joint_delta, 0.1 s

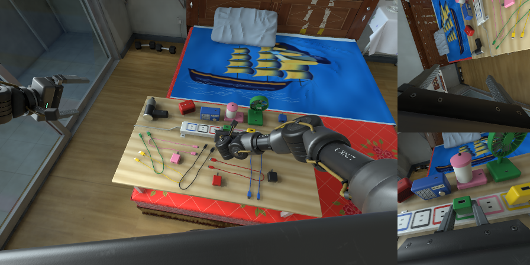R joints 53 13 -120 57 2 -57 -53, 639 -194 816, 78 -20 -59, -25 -97 0, 37. L joints 70 71 -79 117 -33 -14 -16, 573 328 1172, 66 -43 -62, -35 55 -76, 110. Torso joints 929. Base. Head -5 57. Camera 121 -6 1612, 54 -5 -84, -9 -100 0

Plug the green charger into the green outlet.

R501502504505496497499510 L500502500501500500500500 B500500500
